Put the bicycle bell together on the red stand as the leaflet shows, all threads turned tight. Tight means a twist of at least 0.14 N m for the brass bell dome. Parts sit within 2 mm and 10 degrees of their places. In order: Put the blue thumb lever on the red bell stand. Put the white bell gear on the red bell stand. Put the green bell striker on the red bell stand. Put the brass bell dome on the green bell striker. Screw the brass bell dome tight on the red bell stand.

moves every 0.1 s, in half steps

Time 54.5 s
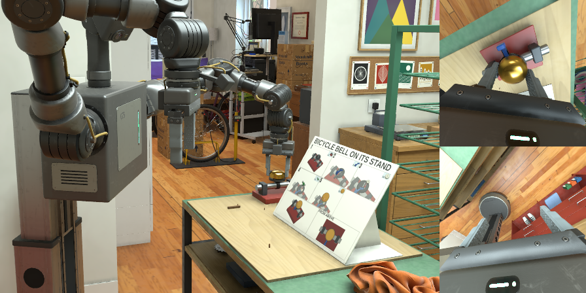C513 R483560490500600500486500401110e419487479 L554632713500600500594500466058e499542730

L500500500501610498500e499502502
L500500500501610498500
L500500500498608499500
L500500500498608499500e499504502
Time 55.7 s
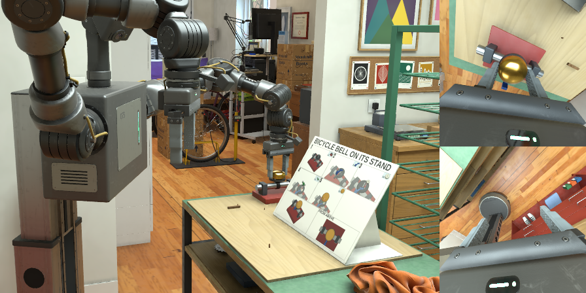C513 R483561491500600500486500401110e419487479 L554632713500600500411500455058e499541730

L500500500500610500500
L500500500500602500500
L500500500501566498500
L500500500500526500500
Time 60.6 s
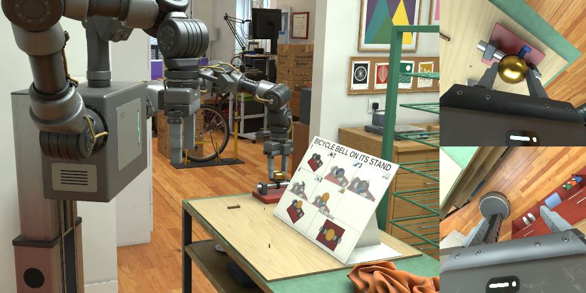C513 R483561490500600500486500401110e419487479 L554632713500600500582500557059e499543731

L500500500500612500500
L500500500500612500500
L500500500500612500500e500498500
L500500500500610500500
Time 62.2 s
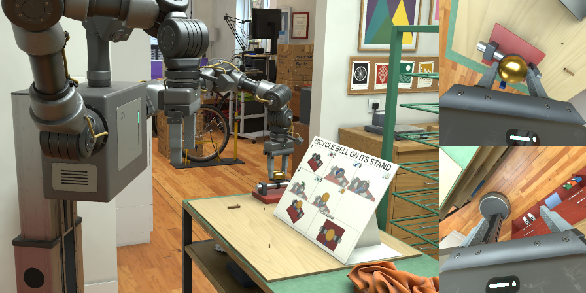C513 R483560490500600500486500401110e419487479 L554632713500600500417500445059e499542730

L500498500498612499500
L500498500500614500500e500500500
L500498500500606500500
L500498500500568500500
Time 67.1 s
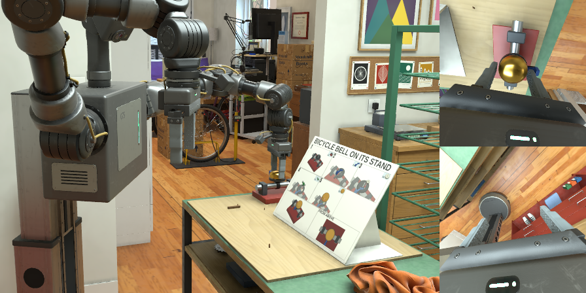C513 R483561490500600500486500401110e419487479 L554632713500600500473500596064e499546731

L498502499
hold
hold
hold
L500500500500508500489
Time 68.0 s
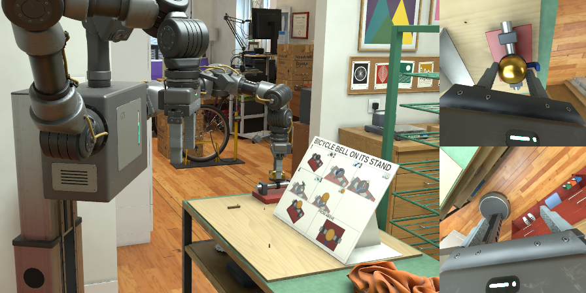C513 R483560491500600500486500401110e419487479 L554632713500600500508500600059e499545731

L501498498500612500500
L501498498500612500500e502486494
L501498498500612500500
L501498498500612500500
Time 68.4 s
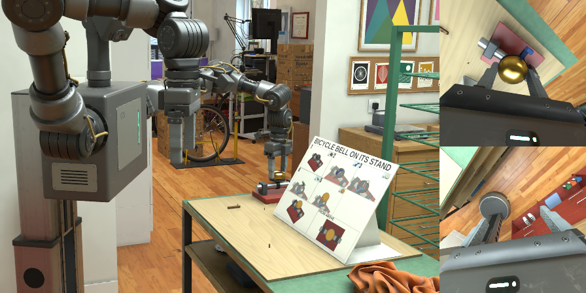C513 R483561491500600500486500401110e419487479 L554632713500600500570500571059e499543730

L501498498500612500500
L501498498500610500500
L501498498500610500500e500500500
L501498498500612500500
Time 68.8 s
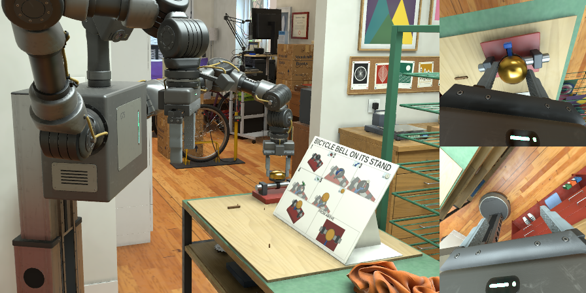C513 R483560491500600500486500401110e419487479 L554632714500600500600500490059e499541730

L499498498500610500500
L499498498500612500500e500500500
L499498498500612500500
L499498498500612500500
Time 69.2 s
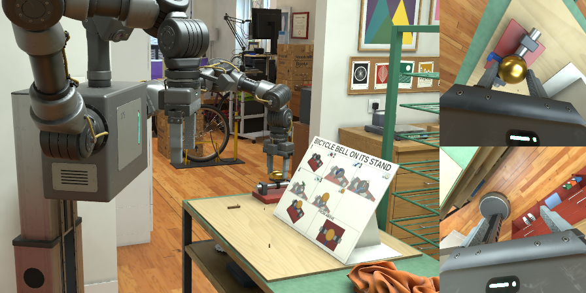C513 R483560491500600500486500401110e419487479 L554632713500600500564500423059e499541730

L499498498500612500500e502502499
L499498498500612500500
L499498498500610500500e502506501
L498498499500610500500
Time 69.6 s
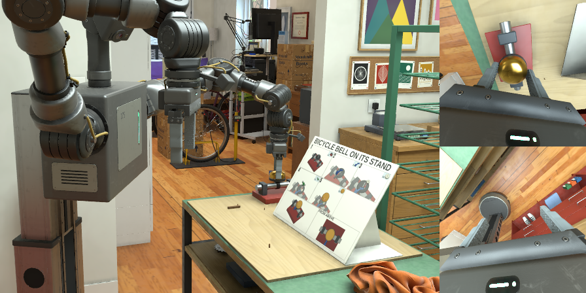C513 R483560491500600500486500401110e419487479 L554632713500600500490500401059e499541730

L498498499500612500500
L498498499500612500500e502502499
L500498500500612500500
L500498500500610500500e499506502
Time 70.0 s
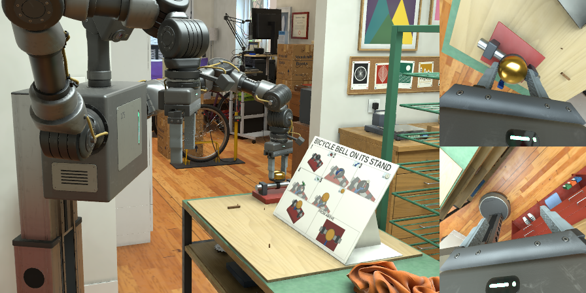C513 R483561491500600500486500401110e419487479 L554632713500600500422500438059e499541730

L500498500500610500500
L500498500500612500500
L500498500500604500500
L500498500500568500500
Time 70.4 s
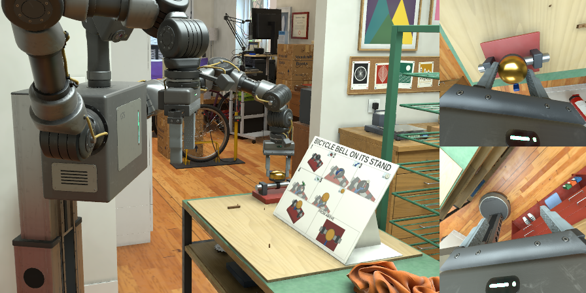C513 R483560490500600500486500401110e419487479 L554632713500600500400500509059e499540729

L500498500500528500500
hold
hold
L500498500500492500510
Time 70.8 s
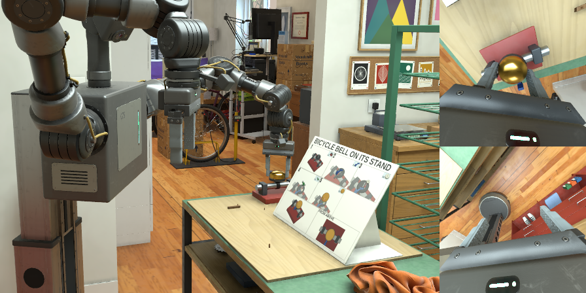C513 R483561490500600500486500401110e419487479 L554632713500600500402500522059e499540729

L500498500500478500505
L500498500500444500500
L498500499500410500500
L500502500500392500500
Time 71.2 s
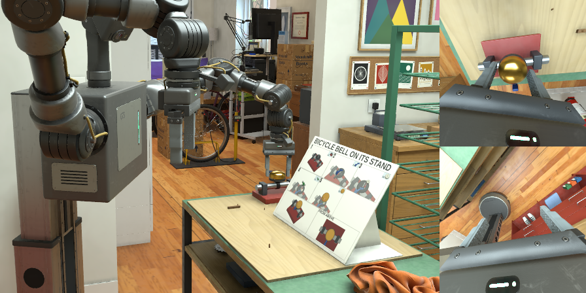C513 R483561490500600500486500401110e419487479 L554632713500600500401500486064e499542730

L500500500500388500500
L500500500500390500500
L500500500500390500500
L498500499500388500500
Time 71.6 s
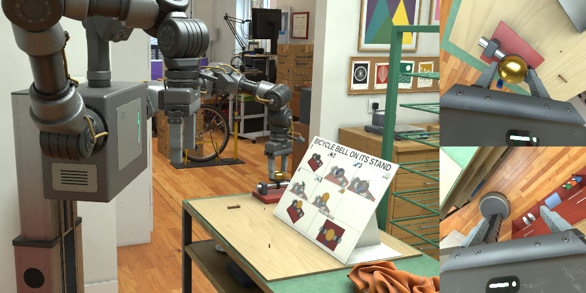C513 R483561490500600500486500401110e419487479 L554632713500600500433500426064e499545731

L498500499500388500500e499510504
L500500500500390500500
L500500500500388500500e501494498
L500500500500388500500
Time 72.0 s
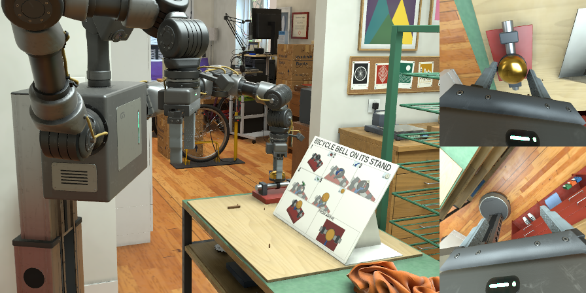C513 R483561491500600500486500401110e419487479 L554632713500600500515500401064e499547732

L500498500500388500500
L500500500500390500500e503498497
L500500500499390502500
L500498500500390500500e500500500
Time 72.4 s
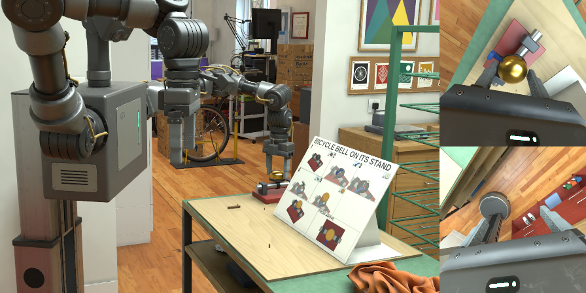C513 R483561491500600500486500401110e419487479 L554632713500600500575500433064e499546731

L498500499500388500500e498496501
L498500499500390500500
L500500500500390500500e502504499
L500500500500390500500e501496498
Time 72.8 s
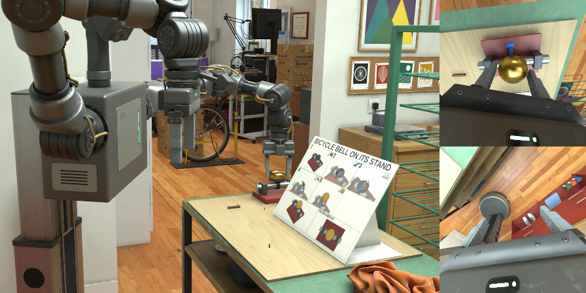C513 R483561490500600500486500401110e419487479 L554632713500600500599500516064e499547732

L500500500500388500500
L500498500500388500500e500500500
L500500500500388500500e500500500
L500500500500390500500
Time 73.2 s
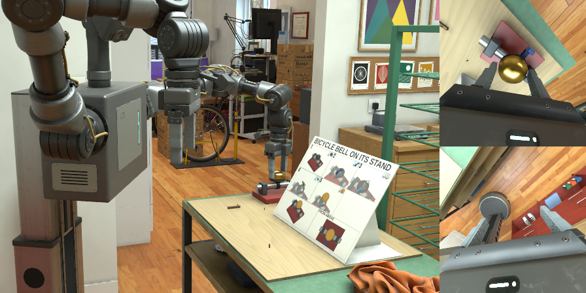C513 R483560490500600500486500401110e419487479 L554632713500600500559499581064e499546731

L500500500498388499500e503496497
L499500502498390499500
L500498500500396500500e500500500
L498500499500432500500
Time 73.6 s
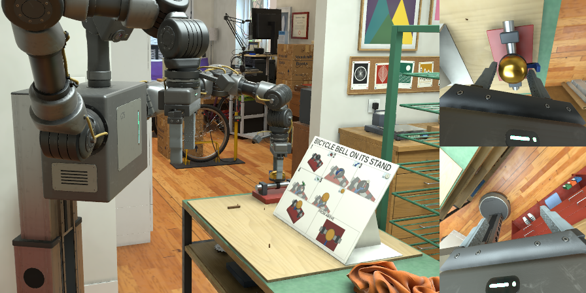C513 R483561490500600500486500401110e419487479 L554632713500600500485500599064e499547732

L498500499500474500500
hold
hold
L500500500500508500489
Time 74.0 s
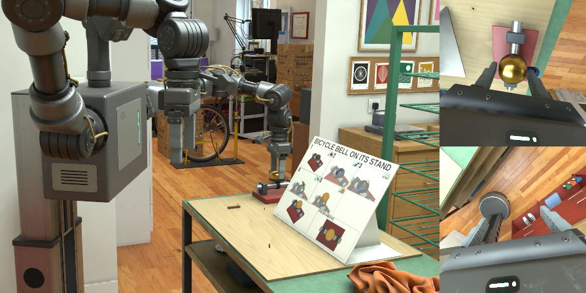C513 R483561490500600500486500401110e419487479 L554632713500600500474500596064e499547732

L500500500499522502500
L500500500500556500500
L501500498500588500500e501488496
L501500498500606500500
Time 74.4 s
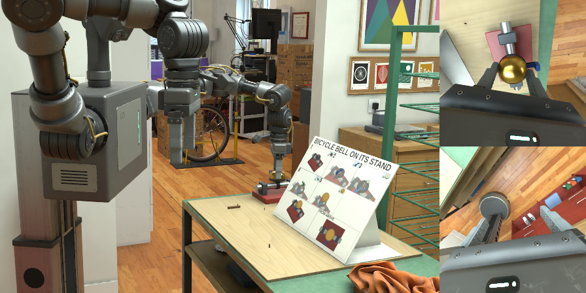C513 R483561490500600500486500401110e419487479 L554632713500600500500500600059e499546731

L501500498500610500493
L501500498500610500504e502480492
L501500498500612500500
L501500498500614500500
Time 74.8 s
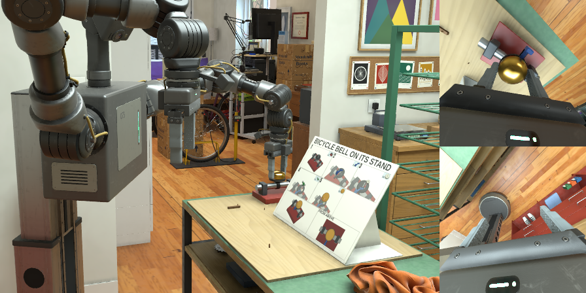C513 R483560491500600500486500401110e419487479 L554632714500600500570500571059e499542730

L501500498500612500500e501496498
L501500498500610500500
L501500498500610500500
L501498498498610499500e499504502
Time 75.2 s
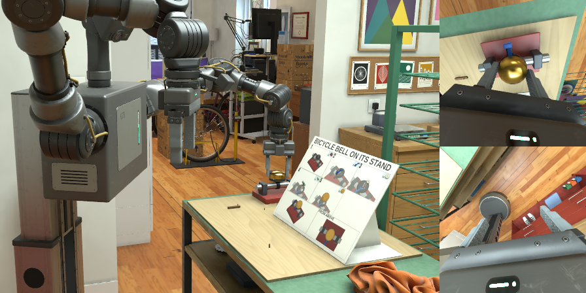C513 R483560491500600500486500401110e419487479 L554632714500600500600500490059e499541729

L499498498498612499500
L499498498500610500500e499504502
L499498498500612500500
L499498498500612500500
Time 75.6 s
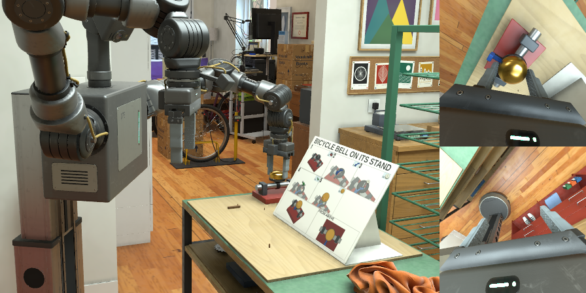C513 R483560491500600500486500401110e419487479 L554632714500600500563500423059e499541730

L499498498500612500500e499504502
L499498498500612500500
L499498498498610499500
L499498498498610499500e499504502
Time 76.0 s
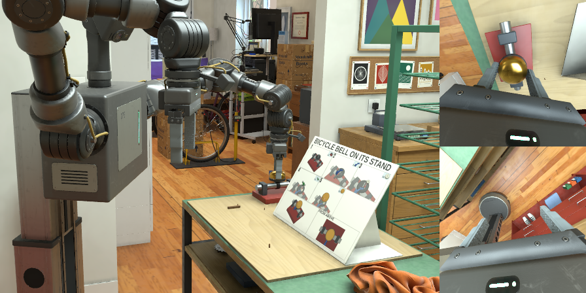C513 R483560491500600500486500401110e419487479 L554632713500600500499500400059e499541730

L498498499500610500500
L498498499500612500500e499504502
L498498499500612500500
L500498500500610500500e500500500
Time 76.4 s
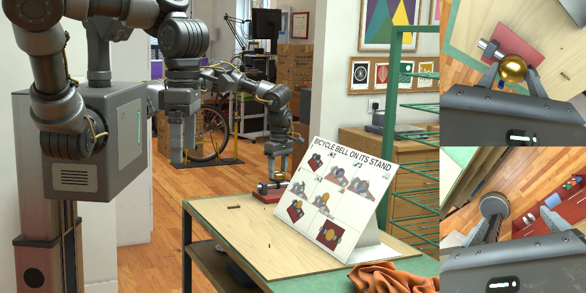C513 R483561491500600500486500401110e419487479 L554632713500600500422500438059e499542730

L500498500500610500500
L500498500500612500500
L500498500500604500500
L500498500500568500500
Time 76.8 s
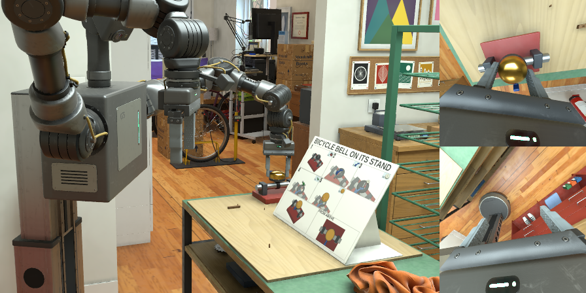C513 R483561490500600500486500401110e419487479 L554632713500600500400500510059e499540729

L500498500500528500500
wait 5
L500496500
hold
hold
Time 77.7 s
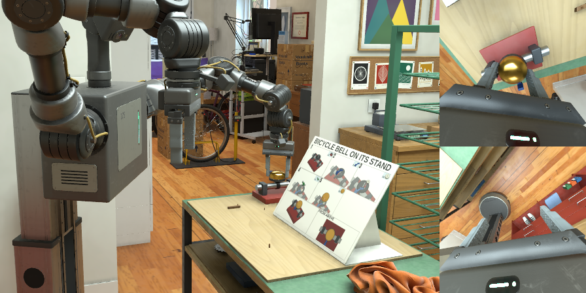C513 R483561491500600500486500401110e419487479 L554632713500600500402500522059e499540729

L500498500500492500510
L500498500500478500505
L500498500500442500500
L500498500500408500500
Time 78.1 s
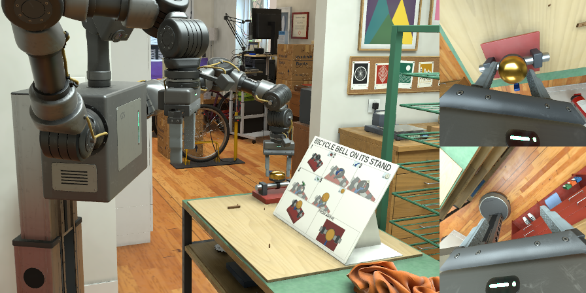C513 R483560490500600500486500401110e419487479 L554632713500600500400500494064e499541730

L500500500500390500500
L500500500500388500500
L498500499500386500500
L498500499500386500500
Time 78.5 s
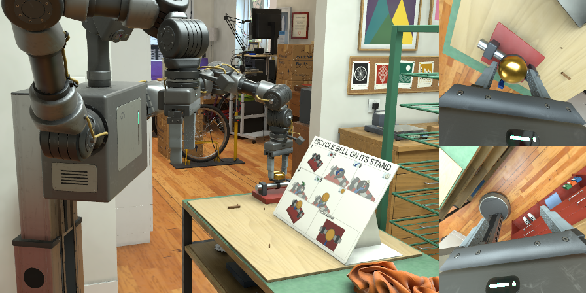C513 R483561490500600500486500401110e419487479 L554632713500600500435500424064e499544731

L500500500500386500500
L500500500499386502500
L500500500500386500500e503496497
L500500500500386500500
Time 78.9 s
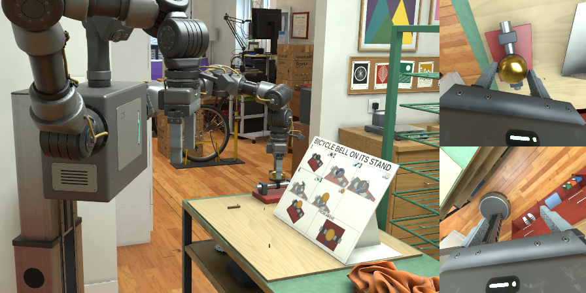C513 R483560490500600500486500401110e419487479 L554632713500600500499500400064e499547732

L501498498500386500500
L498500499500386500500e503498497
L500502500500386500500
L500500500500386500500
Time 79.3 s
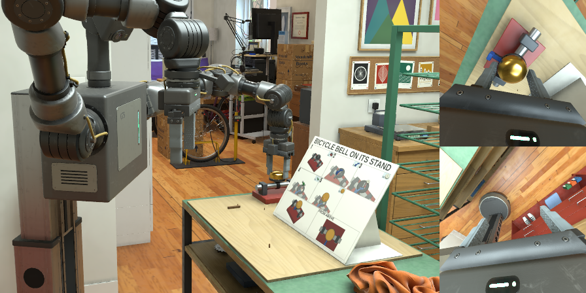C513 R483561490500600500486500401110e419487479 L554632713500600500571500430064e499546731

L500500500500384500500e501496498
L500500500500386500500
L500498500500388500500e503496497
L498498501499388502500e503496497
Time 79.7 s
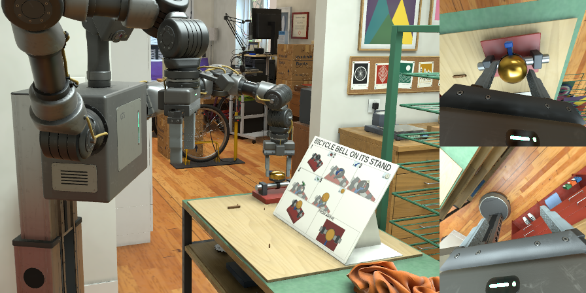C513 R483560490500600500486500401110e419487479 L554632713500600500599500514064e499546731

L500498500500386500500
L500500500500384500500e499506502
L500500500500386500500e500500500
L500500500500388500500
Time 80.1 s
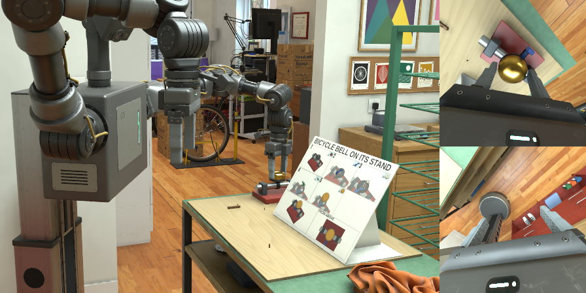C513 R483560491500600500486500401110e419487479 L555632713500600500558500581064e499546731

L498500499500386500500e500500500
L498500499500386500500e501494498
L500500500500386500500
L500500500500394500500
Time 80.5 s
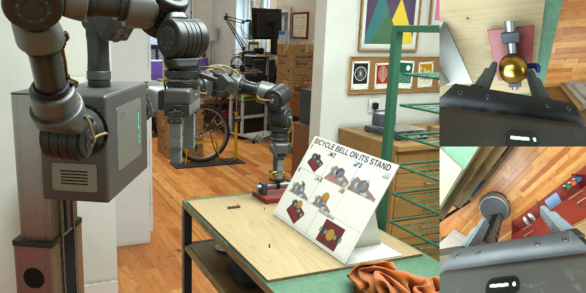C513 R483561490500600500486500401110e419487479 L554632713500600500482500598064e499546731

L500500500500432500500
L500500500500472500500
hold
hold
hold
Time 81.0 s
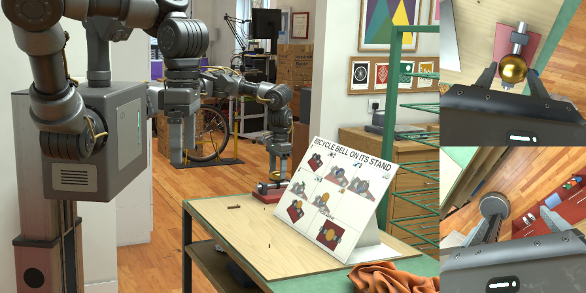C513 R483561490500600500486500401110e419487479 L554632713500600500462500592064e499548732

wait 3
L500500500
hold
hold
L500500500500508500489
L500500500498522499500e501492498
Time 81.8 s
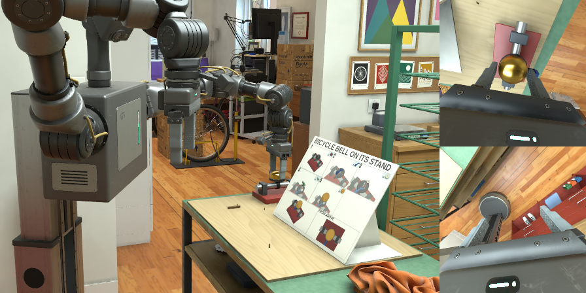C513 R483561490500600500486500401110e419487479 L554632713500600500465500594059e499548732

L500500500498554499500
L500500500500584500500
L500500500500602500500
L500500500500604500493e499484498
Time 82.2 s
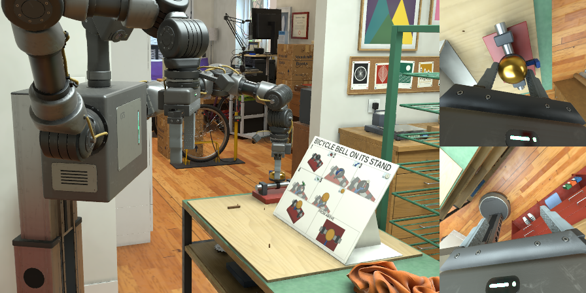C513 R483561490500600500486500401110e419487479 L554632713500600500514500599059e499546731

L500500500501606498504
L500500500500606500500
L500500500500606500500
L500500500500606500500e500480494
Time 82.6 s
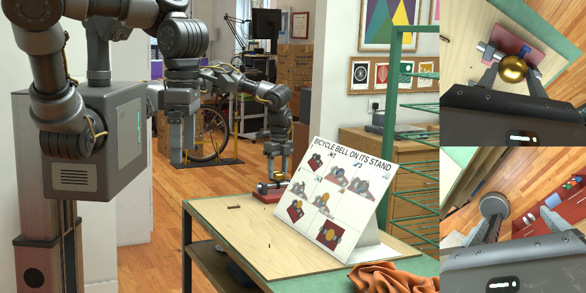C513 R483561490500600500486500401110e419487479 L554632713500600500583500555059e499543731

L501500498500604500500e499490498
L500500500500606500500
L500500500500606500500
L500500500500604500500e500500500
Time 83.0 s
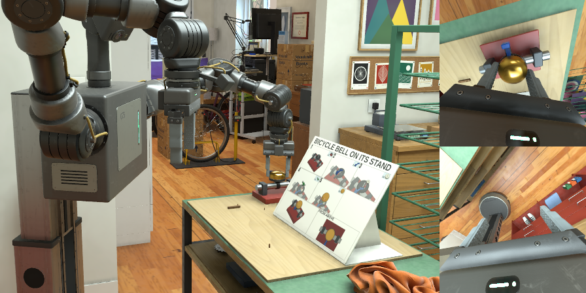C513 R483560490500600500486500401110e419487479 L554632713500600500600500493059e499541730

L500500500500604500500
L500500500500606500500
L500500500500606500500e499504502
L500500500500606500500
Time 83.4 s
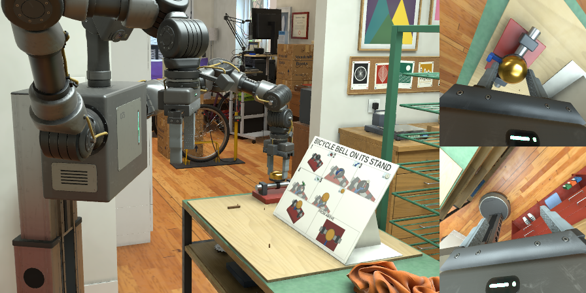C513 R483561490500600500486500401110e419487479 L554632713500600500562500421059e499542730

L500498500500604500500
L500498500500602500500e497502503
L500498500500578500500
L501498498498554499500
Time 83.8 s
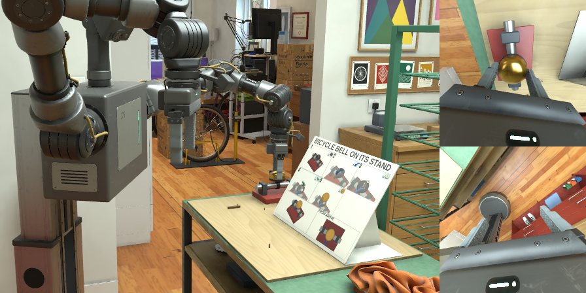C513 R483561490500600500486500401110e419487479 L554633713500600500504500400059e499542730

L501498498498540499500
L501498498500538500500
L500498500500538500500
L500498500498538499500e496506505
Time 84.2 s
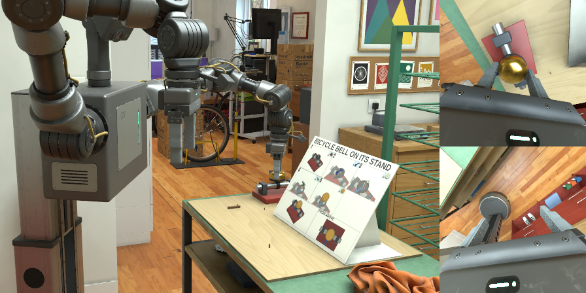C513 R483560491500600500486500401110e419487479 L554632713499600500480500402059e500541730

L500498500501538498500
L500498500501538498500
L500500500500538500500
L500500500500536500500
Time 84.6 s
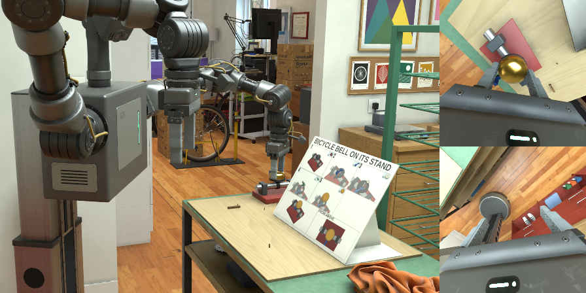C513 R483560491500600500486500401110e419487479 L554632713500600500451500413059e499542730

L501500498500536500500
L501500498500538500500
L500500500500538500500
L498498499500536500500e499510504
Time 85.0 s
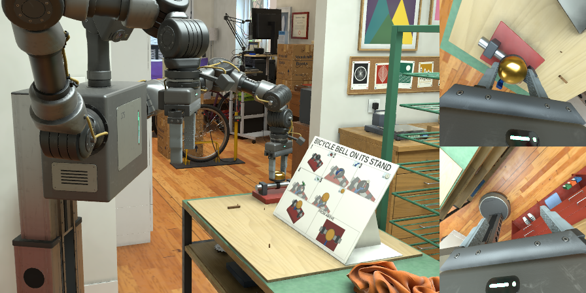C513 R483561490500600500486500401110e419487479 L555633713500600500430500428058e499541730

L498498501500528500500
L498498501500520500500
L498498499500514500500
L498498499500512500500
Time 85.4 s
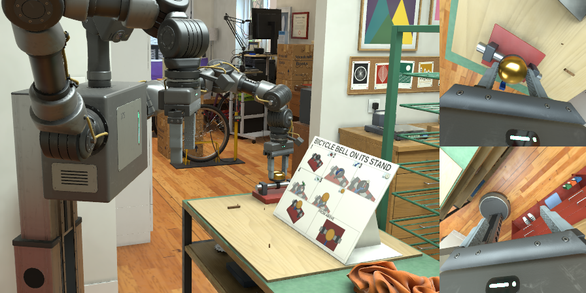C513 R483561490500600500486500401110e419487479 L555633713500600500421500438058e499542730

L500500500500498500500
hold
L498500499500496500500
hold
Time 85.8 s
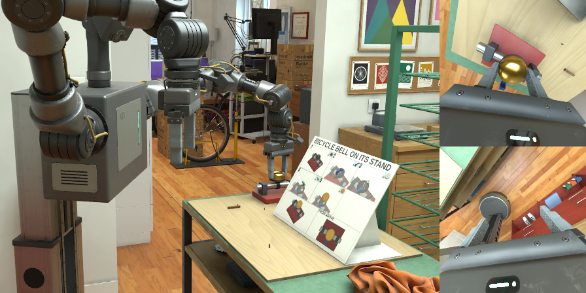C513 R483561490500600500486500401110e419487479 L555633713500600500422500437058e499542730

hold
L498500499500514500500
L498500499500528500500
L498500499500524500500
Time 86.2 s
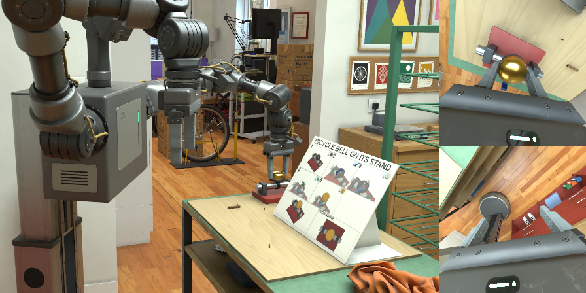C513 R483561490500600500486500401110e419487479 L554633713500600500416500446058e499542730

hold
hold
L498500499500502500510
L498500499500502500508
hold
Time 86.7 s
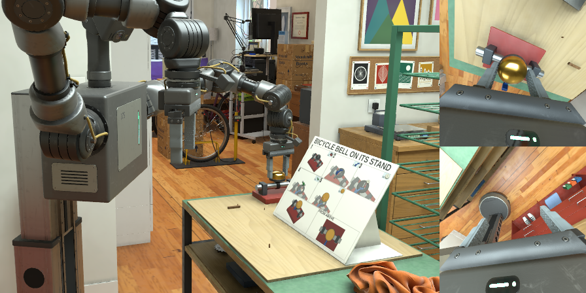C513 R483561490500600500486500401110e419487479 L554633713500600500415500448067e499542730

L500498500
L502496501
L502486501
L500468500502502501500
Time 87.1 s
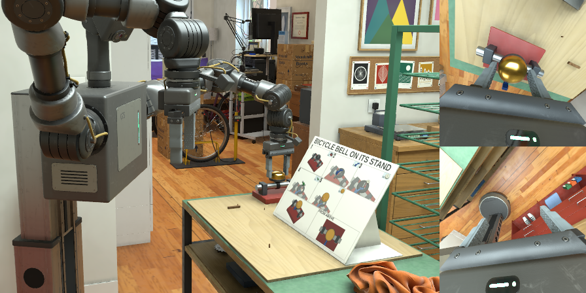C513 R483561490500600500486500401110e419487479 L554632713500600500414500448066e499542730

L498440499
L500416500
L500408500
L500416500
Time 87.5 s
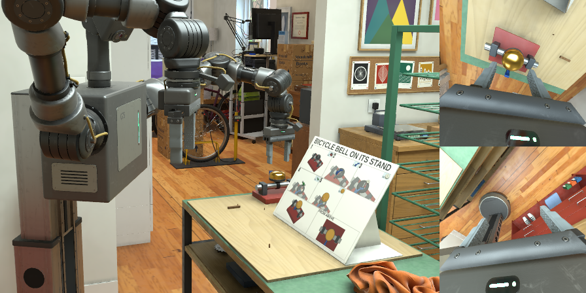C513 R483561490500600500486500401110e419487479 L554617713500600500414501449066e497534729

L500440500499500502500e493460488
L500462500e497468487
L500482500
hold
